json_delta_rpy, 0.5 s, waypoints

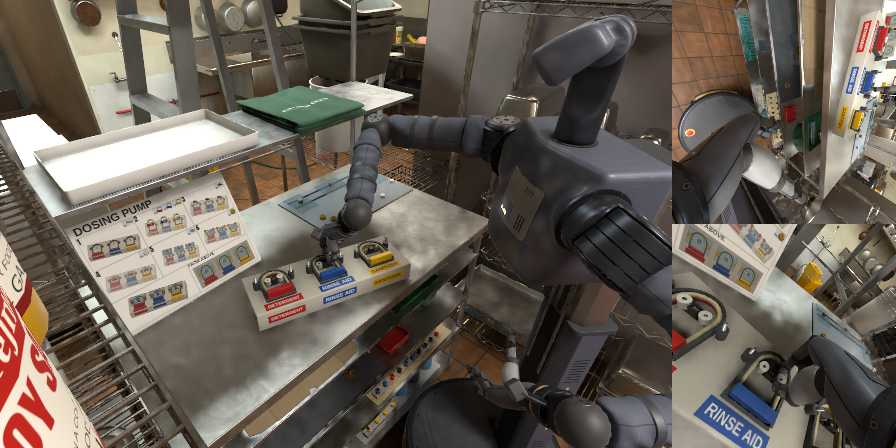R 509 -185 84, -1 0 -100, 51 -86 0, 4, tips 16 33 125, 16 59 126, 6 45 62, -10 43 55, -22 42 51. L 193 176 101, -13 -99 -5, -51 3 86, 96, tips 15 12 123, 21 -106 124, 4 -106 125, -13 -107 122, -28 -104 102. Base. Camera 531 671 771, -4 -83 -56, -100 6 -1

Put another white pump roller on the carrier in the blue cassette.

{"right": {"position": {"x": 0.1, "y": 0.0, "z": -2.1}, "grip": 0.00, "thumb": {"thumb_x": 1.0, "thumb_y": 5.0, "thumb_z": -1.0}, "index": {"index_x": 1.0, "index_y": -5.0, "index_z": -1.0}, "middle": {"middle_x": 0.0, "middle_y": 0.0, "middle_z": -0.2}, "ring": {"ring_x": -0.2, "ring_y": 0.3, "ring_z": -0.2}, "little": {"little_x": 0.7, "little_y": -0.9, "little_z": 0.6}}, "left": {"position": {"x": -0.1, "y": -0.1, "z": 0.0}}, "base": {"forward": 0.0, "left": -0.1, "turn_left": 0.0}}
